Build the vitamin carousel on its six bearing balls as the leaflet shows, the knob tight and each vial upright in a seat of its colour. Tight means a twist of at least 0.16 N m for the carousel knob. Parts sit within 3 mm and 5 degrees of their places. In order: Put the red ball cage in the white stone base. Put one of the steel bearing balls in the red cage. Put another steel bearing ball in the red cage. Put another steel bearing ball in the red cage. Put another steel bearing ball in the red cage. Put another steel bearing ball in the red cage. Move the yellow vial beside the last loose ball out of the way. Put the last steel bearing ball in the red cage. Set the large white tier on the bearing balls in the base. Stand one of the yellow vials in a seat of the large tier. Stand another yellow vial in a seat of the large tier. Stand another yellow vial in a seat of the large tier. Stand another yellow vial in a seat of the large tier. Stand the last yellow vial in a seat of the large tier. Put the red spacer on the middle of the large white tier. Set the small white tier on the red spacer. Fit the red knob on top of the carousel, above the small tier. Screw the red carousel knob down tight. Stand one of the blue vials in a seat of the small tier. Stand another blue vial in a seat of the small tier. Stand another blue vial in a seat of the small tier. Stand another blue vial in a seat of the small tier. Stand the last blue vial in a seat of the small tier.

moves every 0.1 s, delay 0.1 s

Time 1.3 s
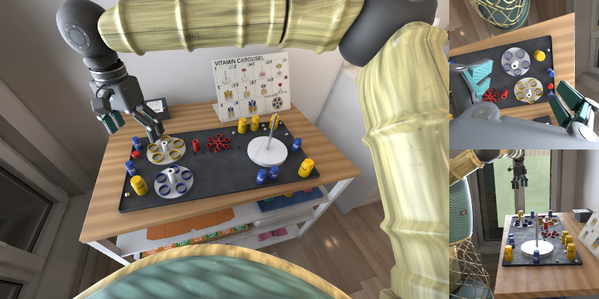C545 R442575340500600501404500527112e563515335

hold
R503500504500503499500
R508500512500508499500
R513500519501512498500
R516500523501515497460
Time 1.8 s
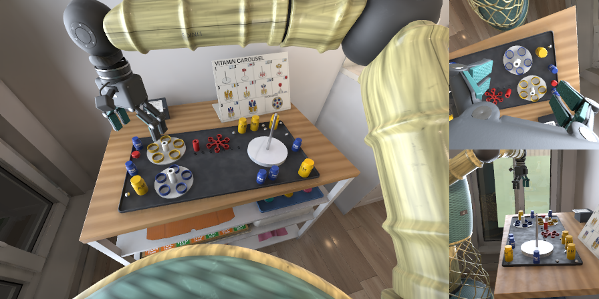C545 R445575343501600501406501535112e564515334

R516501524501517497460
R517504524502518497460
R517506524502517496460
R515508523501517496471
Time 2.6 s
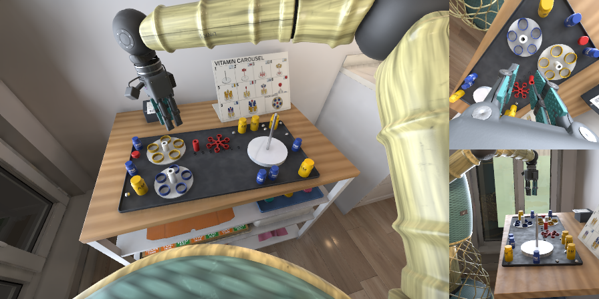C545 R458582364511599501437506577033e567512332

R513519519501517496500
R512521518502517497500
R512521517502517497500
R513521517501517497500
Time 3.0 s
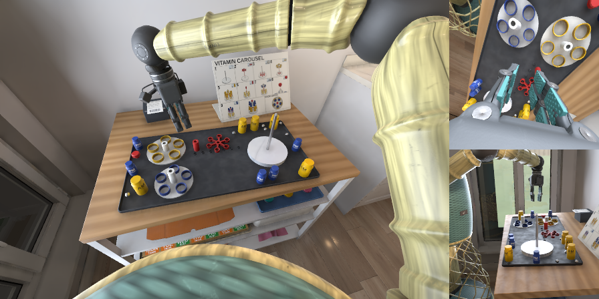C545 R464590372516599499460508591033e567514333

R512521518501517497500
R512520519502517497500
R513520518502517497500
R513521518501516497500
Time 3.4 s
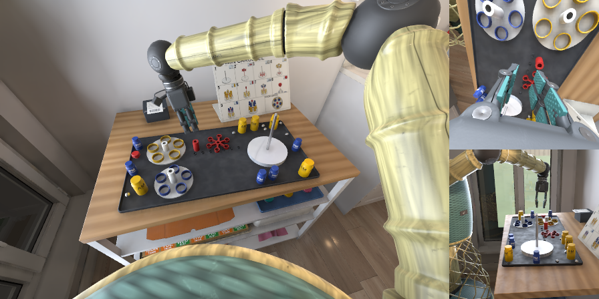C545 R469600380520598495486507599033e565517335

R512521517501516497500
R512521518502517496500
R512521517502517496500
R512521518502517497500
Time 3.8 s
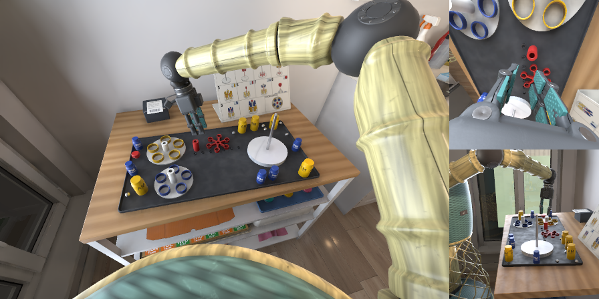C545 R475609389523597491512506599033e563521337

R513520518501517497500
R512520518501516497500
R511521518502516497500
R512521517502517497500
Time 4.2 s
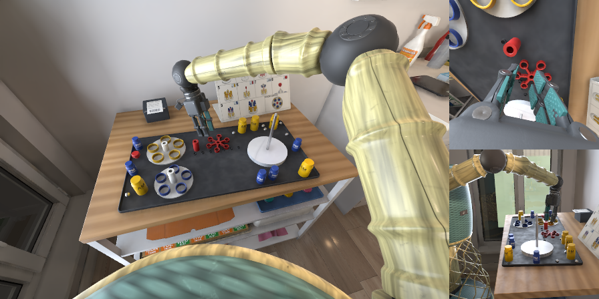C545 R481620398525596486541503591033e561528340

R510517514501514497500
R508513511501510498500
R504507507501506499500
R502503503
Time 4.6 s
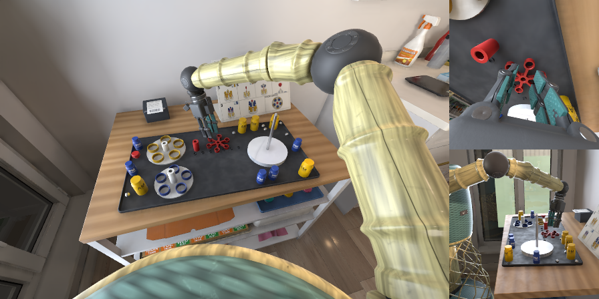C545 R484626403525595482555501583033e559533342

hold
hold
hold
R500508499501500500500
R500516499
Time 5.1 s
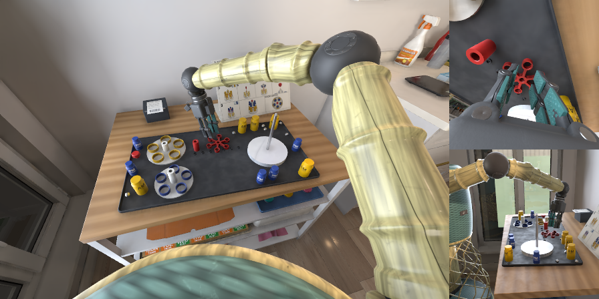C545 R484626403525595483556500583033e559533342

R500518500e495505502
R499514501e495505502
R499508500
hold
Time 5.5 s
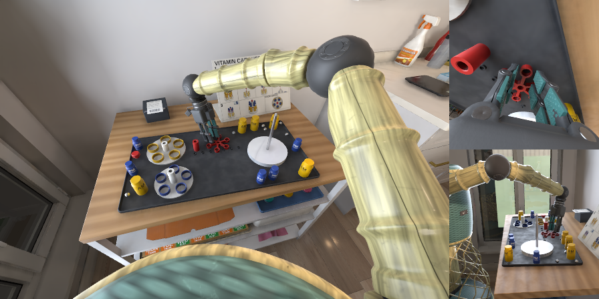C545 R484634403525595483556500583033e558536343

hold
R500499499501500499479
hold
R500500500500500500500
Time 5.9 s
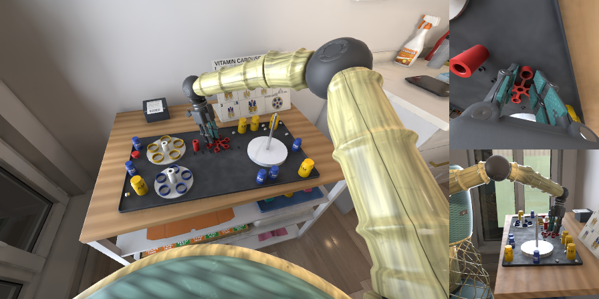C545 R484634403526595484556499583028e558535343

hold
hold
hold
R502486499
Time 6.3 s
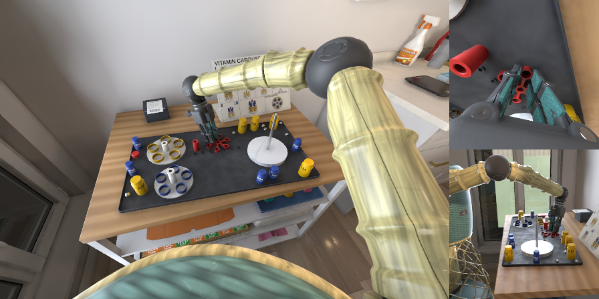C545 R484634403526595484556499583022e558536343

R506471499
R512460497
R517457495500501500500
R520455495499502500500
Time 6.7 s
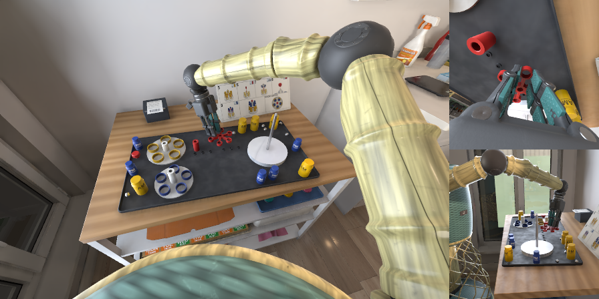C545 R488621402526595485556499583022e562529341

R520456495499502500500
R519456496
R520455496499501500500
R522456495499502500500
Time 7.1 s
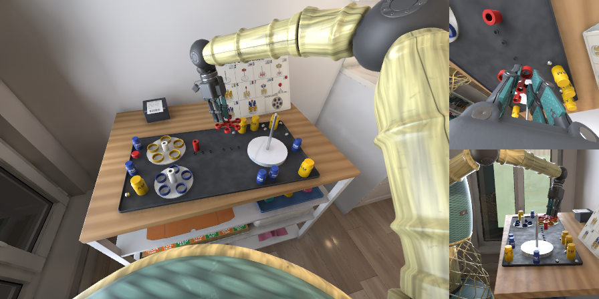C545 R498598400525595484558499582022e573515333

R524458494
R530464493499501499500
R537472491499502499500
R543483490e533485481
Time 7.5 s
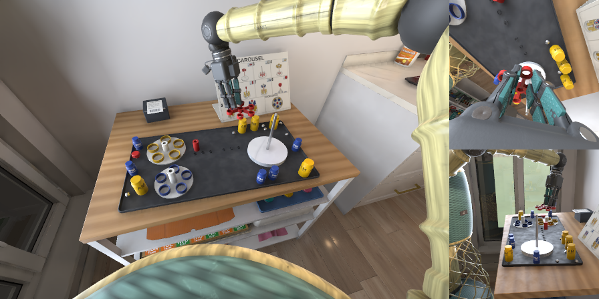C545 R509584397525595483559499581022e581508328

R546491490500501500500
R546496490500501500500
R544499490499502500500
R536500492
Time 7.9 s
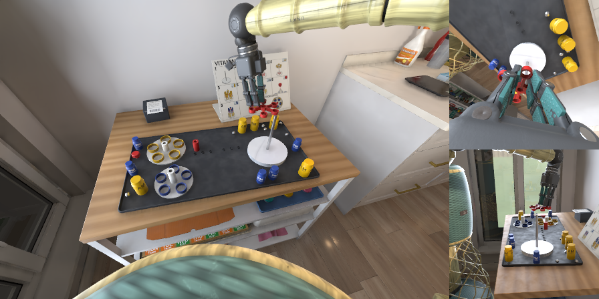C545 R529580393524596483561499579022e597503320

R525500495
R512500498
hold
R499500500
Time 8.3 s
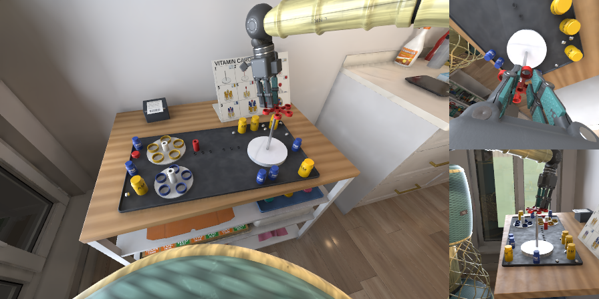C545 R539580391524595482562500579022e606503315

hold
hold
hold
R500502500
R500504500
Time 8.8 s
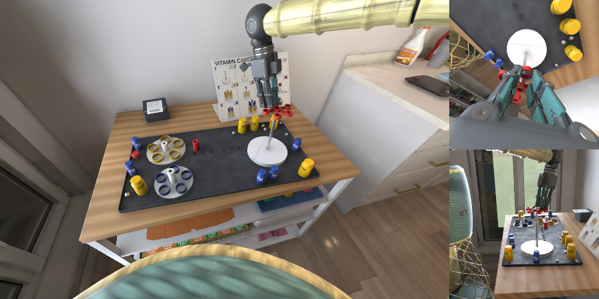C545 R539581391524595482561500579022e606503316

R500506499
R499506499
R499505500501500499500
R500505500
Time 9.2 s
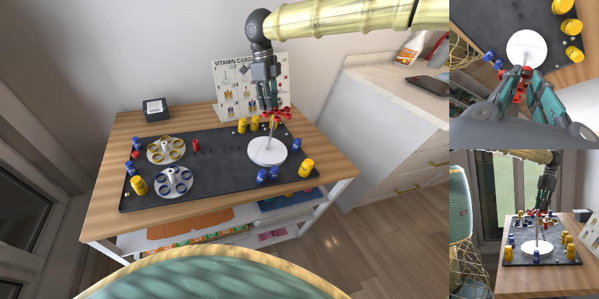C545 R538583391524595482561499579022e606504316

R500505499
R500505500
R500505500
R499505500
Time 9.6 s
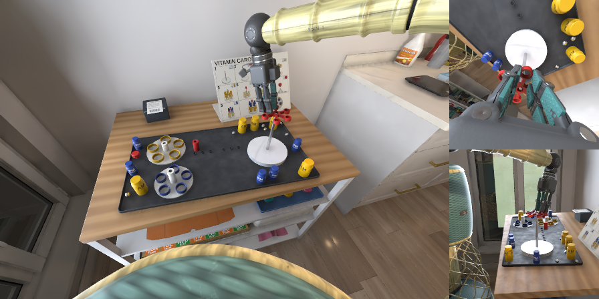C545 R539585391525595482561498579022e606504316

hold
hold
hold
R500513500
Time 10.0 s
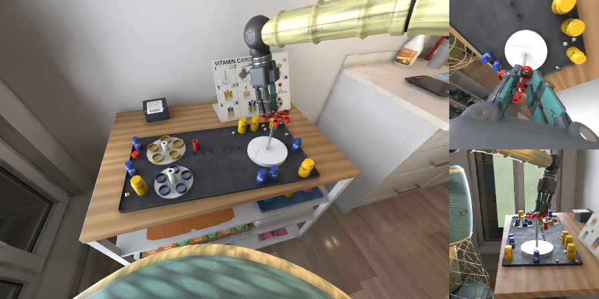C545 R538586391525595483561498579022e606505317

R500526500
R500533500
R499533500
R500533500
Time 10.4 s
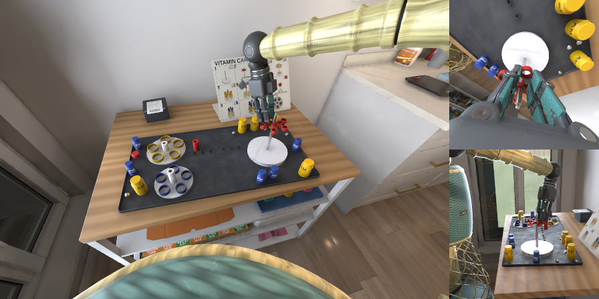C545 R538600391525595482561499579022e606510320

R500534500
R500535500
R500534500
R500532500
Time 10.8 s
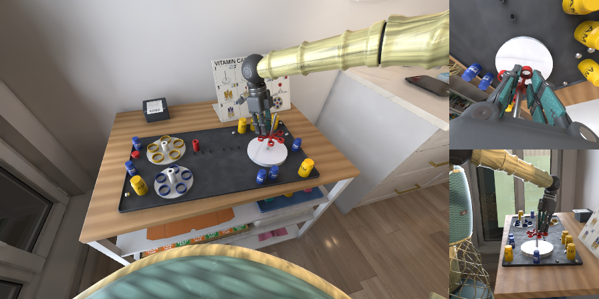C545 R538615391525595482562499579022e606517324

R500531500
R500523500
R500516500
R500512500
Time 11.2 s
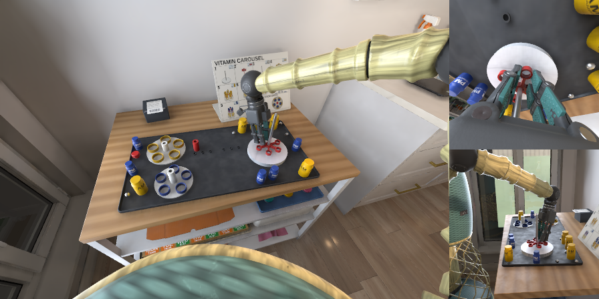C545 R538625391525595482562499579022e606522327

R500511500
hold
R500502500
hold
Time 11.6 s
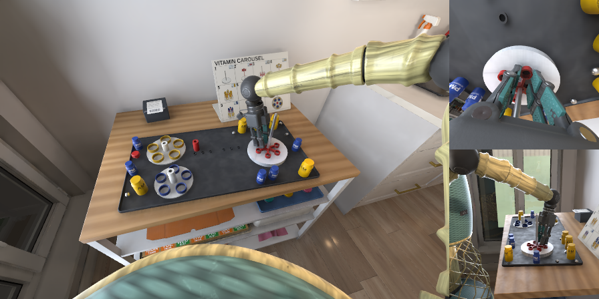C545 R539629391525595482562499579022e606524328

hold
R499500500500500500510
hold
R500499500
hold
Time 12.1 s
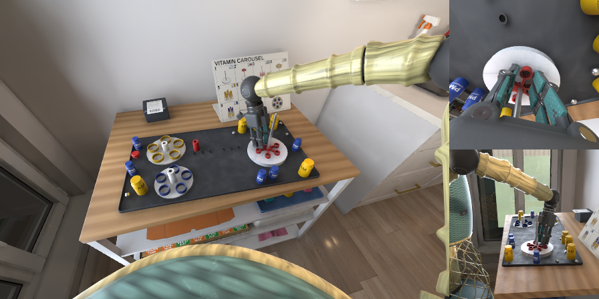C545 R539629391525595482562499579032e606524328

hold
hold
R494491504500499501500
R487481509501496502500
R479479516502491504500
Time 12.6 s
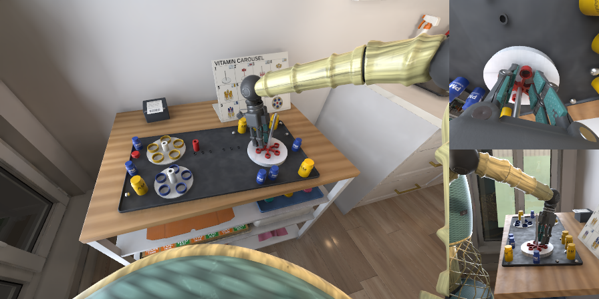C545 R537626393524596483560499580032e604523328

R471481522502487506496
R467482527502486507500
R465482527503486507500
R467483525503485507500
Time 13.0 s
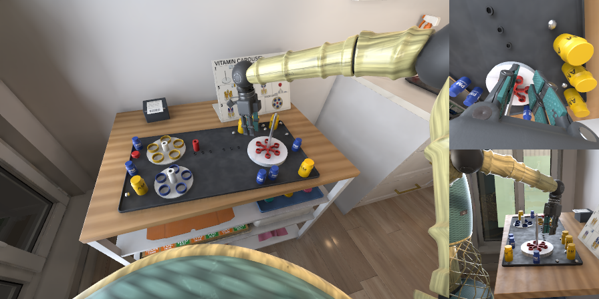C545 R526618401519598489547501588028e599524331

R470486523503485507500
R470494523503487507500
R470504521503489506500
R479519514503489506500
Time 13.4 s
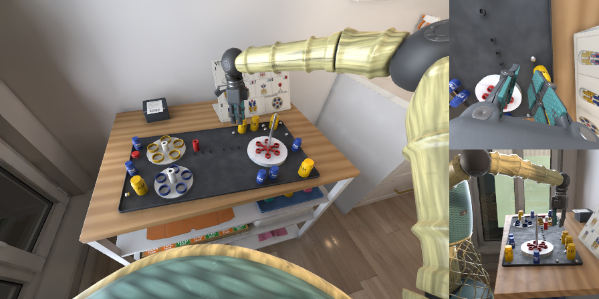C545 R510613413509600496524502597028e590530336

R490529506503488507500
R499529501502489506500
R500524500502492504500
R499514500502495502500
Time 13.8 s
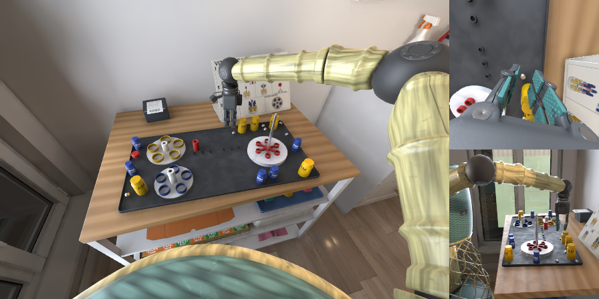C545 R506623416502600500509500600028e592537338

hold
hold
hold
hold
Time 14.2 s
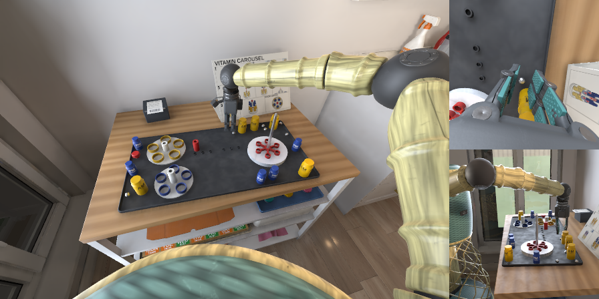C545 R506626416500600501505499600028e594539338

R501509499500501500500
R502518499
R502520500
R500516500
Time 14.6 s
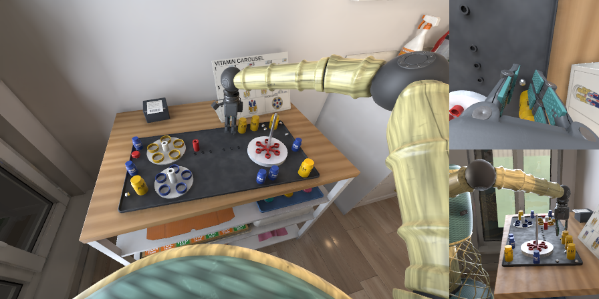C545 R506630416500600501506499600028e594541339

R499509499
R500503500
hold
R500500500500501500472
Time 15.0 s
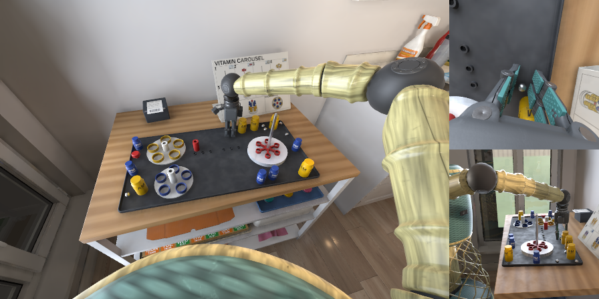C545 R506635416500600501506499600028e594543339

hold
hold
hold
hold
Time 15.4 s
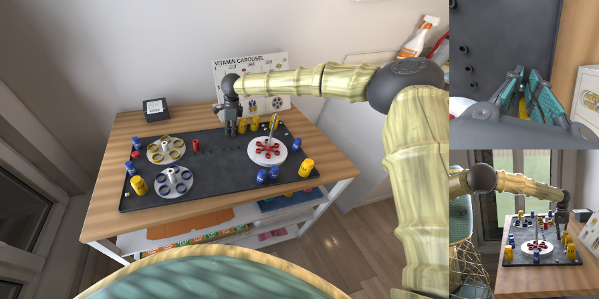C545 R506635416500600501507499600014e594543339

hold
R500484500500502500500
R501468498500505500500
R505461492500509500500
R511466485499513500500
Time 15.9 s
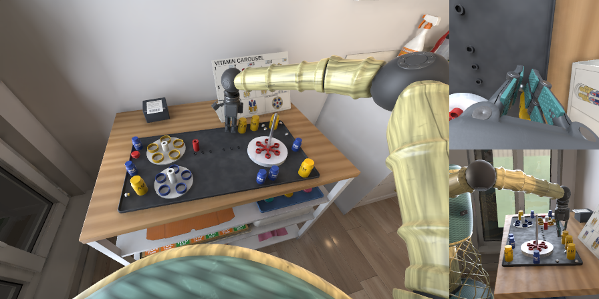C545 R507626415500600501512499599014e596536337

R523482478499514500500
R534498472499514500500
R540505470499514500500e537487478
R540506471499514500500
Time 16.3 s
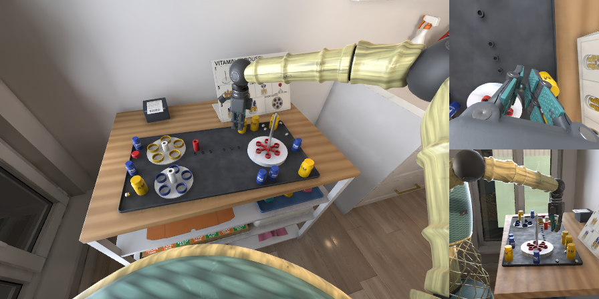C545 R518620405500600501533499594014e610529328

R532505476499511500500
R524505483499508500500
R513503491
hold
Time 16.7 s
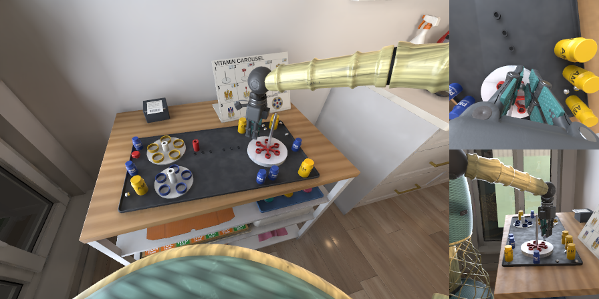C545 R531622396500600501546499589014e619527322

R499500500500501499500
hold
hold
hold
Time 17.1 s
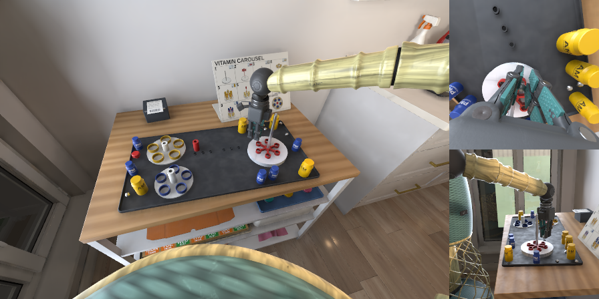C545 R532622395500600501548499588014e619526322

R502506498
R504513497
R504514498
R501510500
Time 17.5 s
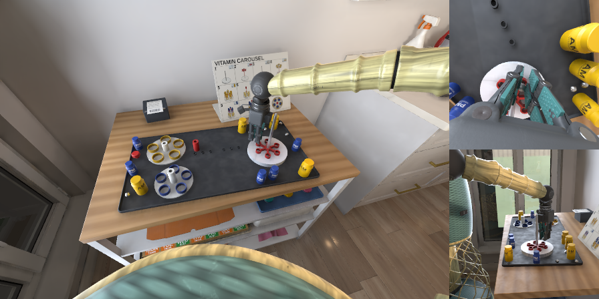C545 R533627395500600501548499588014e620528322

R499505500
R500502500
hold
hold
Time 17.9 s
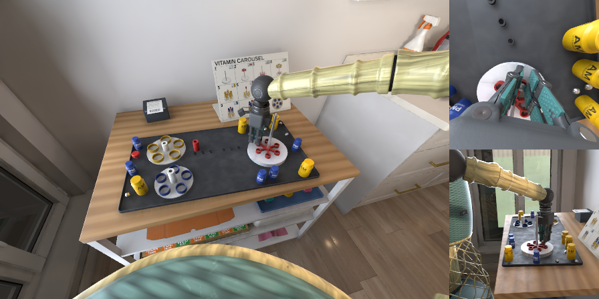C545 R533628395500600501548499588014e620529322

R499500500500500500510
R499500500500500500507
hold
hold
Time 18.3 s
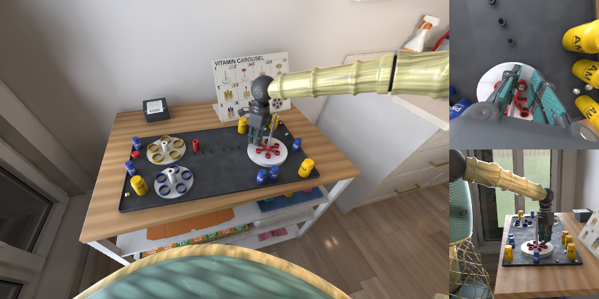C545 R533628395500600501548499588021e620529323

hold
hold
R502490505500498500500
R505481512500495500500
R513478521500491500500
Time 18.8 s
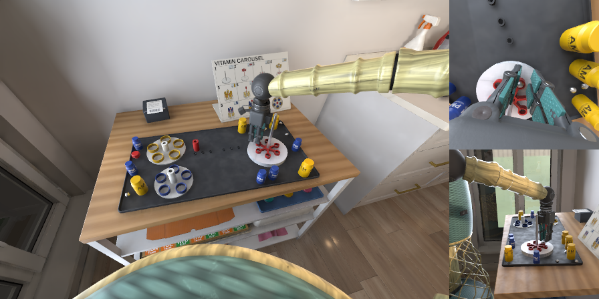C545 R534624397500600501544499590021e620528322

R521482526500487500507
R529488523500485500500
R535494516500484500500
R539500512500485500500
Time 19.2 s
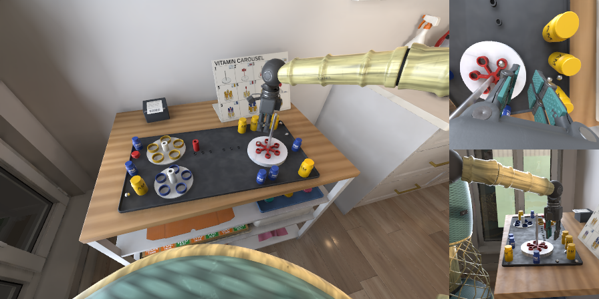C545 R544618406500600501527499596028e623530321

R542505511500485500500
R541511510501485500500
R539515510501485500500
R529515507500488499500
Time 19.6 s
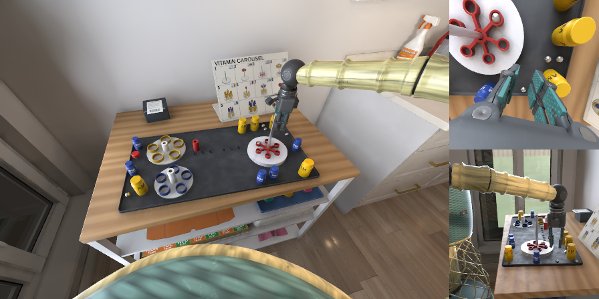C545 R562622411499600501503499600028e632536317

R519513505500492499500
R509507503
hold
hold
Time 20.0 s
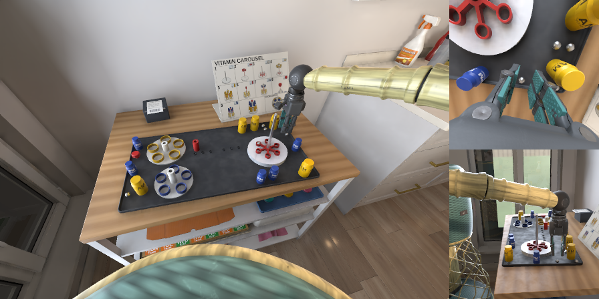C545 R570626414500600501493499600028e635540316

R499500499
R499500500500499500500
hold
hold
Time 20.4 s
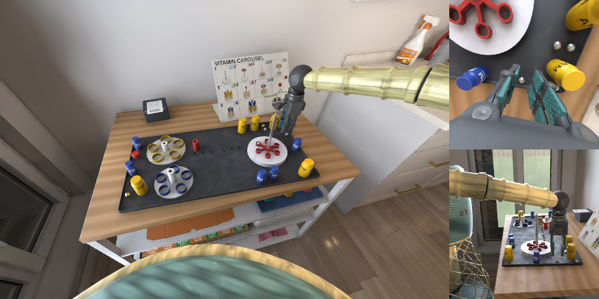C545 R570626414500600501492499600028e635540316

hold
R500509499
R500518500
R500520500
R500516500500499500500
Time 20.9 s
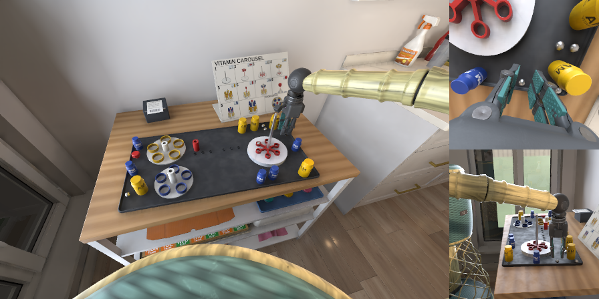C545 R570630414500600501492499600028e635542317

R500508500
R500502500500500500500
hold
R499500500500500500472
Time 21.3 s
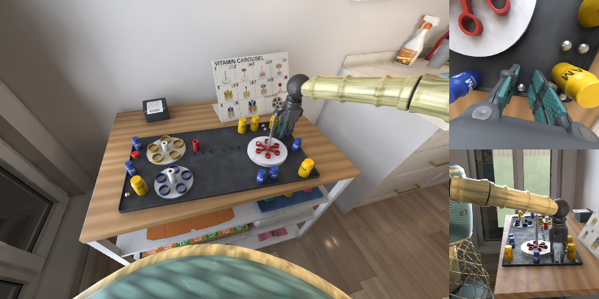C545 R570634414500600501492499600028e635544317

hold
hold
hold
hold
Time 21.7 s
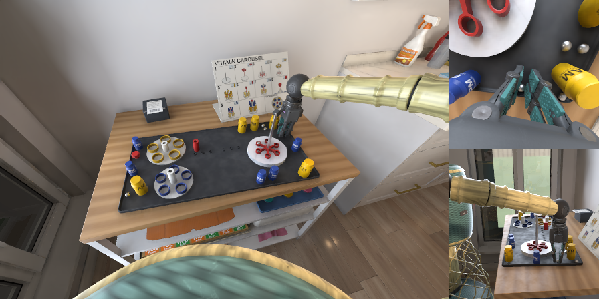C545 R570635414500600501492499600014e635544318

hold
R493490496500502500500
R483481491499503500500
R470479486498506500500
R461484482497510500500
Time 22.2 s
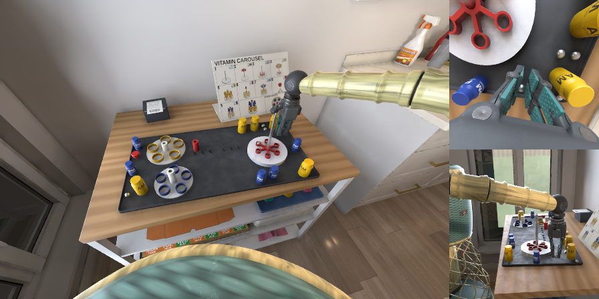C545 R562628410499600500497500600014e633540318

R458487480496511500500
R459486480496510500500
R466489483497508500500
R477493489498505501500
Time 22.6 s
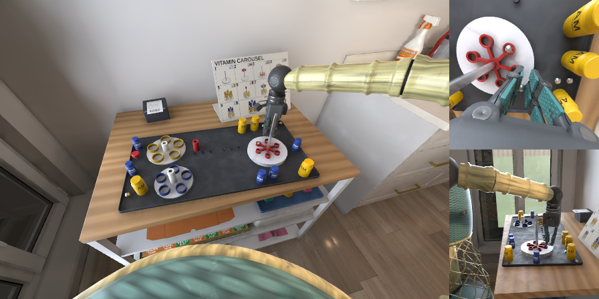C545 R546623401500600495512505599014e626534321

R488496495499503501500
hold
hold
hold
hold
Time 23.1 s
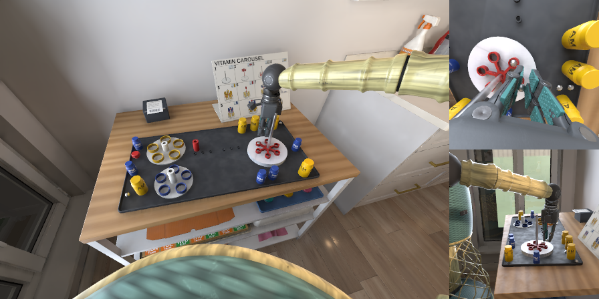C545 R542622400499600494515506599014e625533321

R501506495
R502511492500499500500
R501512494
R500509498
